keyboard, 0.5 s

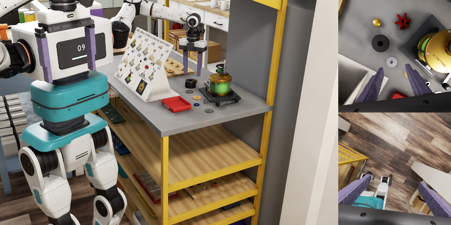R -264 337 977, 0 100 0, -67 0 -75, 128. L 119 621 1791, 0 100 0, 90 0 -43, 58. Base. Camera 727, 0 43 91, 100 -1 0

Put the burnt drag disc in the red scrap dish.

L> d56 r95 s10 e18 z3
